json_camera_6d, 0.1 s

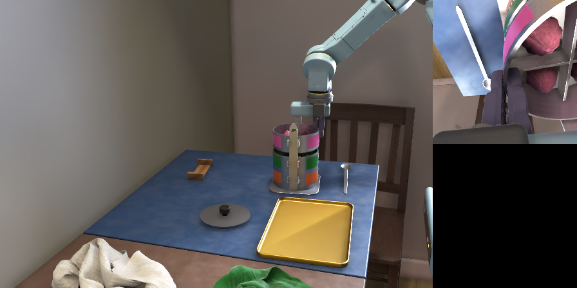R 287 -31 1335, 5 95 32, -97 -3 24, 3. Camera 566, -4 -95 -32
{"arm": {"position": [0.287, -0.031, 1.335], "rotation": [-0.239, 0.319, -0.917, -0.970, -0.028, 0.243], "gripper": 0.003}}

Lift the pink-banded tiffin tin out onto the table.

{"arm": {"position": [0.286, -0.066, 1.323], "rotation": [-0.240, 0.320, -0.917, -0.970, -0.035, 0.241], "gripper": 0.000}}
